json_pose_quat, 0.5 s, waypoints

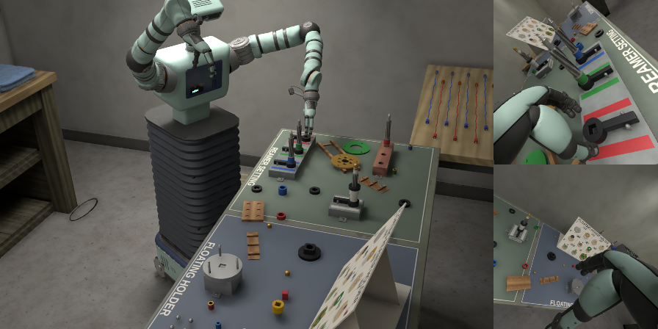R 579 -331 1366, 0 0 -100, 100 0 0, 81, tips 13 -10 103, 18 89 104, 3 90 105. L 521 187 971, -4 -6 -100, -79 61 0, 48, tips 13 -9 105, 20 -69 106, 6 -71 105. Base. Camera 1938 -1275 1952, -68 55 -49, 64 77 -3
{"right": {"position": [0.579, -0.331, 1.366], "rotation": [0.001, -0.708, -0.707, 0.002], "gripper": 0.081, "thumb": [0.013, -0.010, 0.103], "index": [0.018, 0.089, 0.104], "middle": [0.003, 0.090, 0.105]}, "left": {"position": [0.521, 0.187, 0.971], "rotation": [0.032, 0.440, -0.897, 0.015], "gripper": 0.048, "thumb": [0.013, -0.009, 0.105], "index": [0.020, -0.069, 0.106], "middle": [0.006, -0.071, 0.105]}, "base": [0.000, 0.000, 0.000]}

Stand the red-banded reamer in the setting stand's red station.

{"right": {"position": [0.579, -0.330, 1.366], "rotation": [0.000, -0.708, -0.706, 0.002]}, "left": {"position": [0.540, 0.251, 0.999], "rotation": [0.026, 0.585, -0.811, 0.016], "gripper": 0.033, "thumb": [0.013, -0.016, 0.104], "index": [0.020, -0.063, 0.105], "middle": [0.005, -0.064, 0.105]}}
